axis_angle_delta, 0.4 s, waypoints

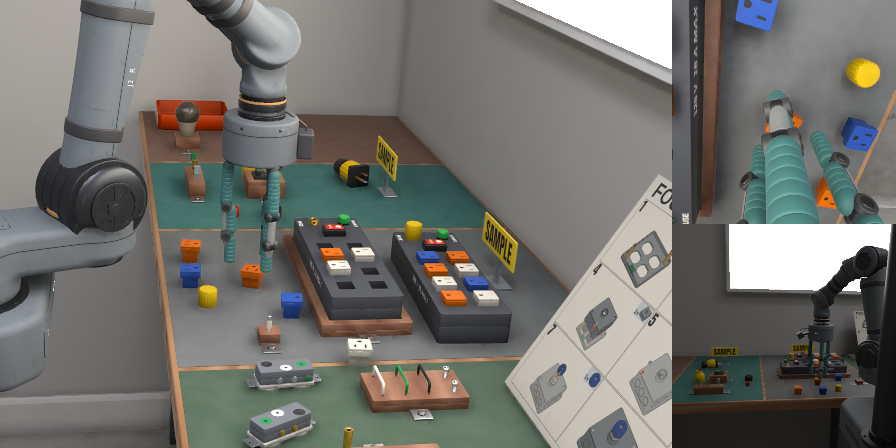R 426 174 870, -1 0 -100, -60 -80 0, 50. Base. Camera 229 -1182 1425, 21 91 -34, 98 -20 7

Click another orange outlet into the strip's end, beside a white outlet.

position: 0.1 0.0 -1.9; rotation: -0.10 0.83 -0.56 0.1
base: 0.0 0.0 0.0
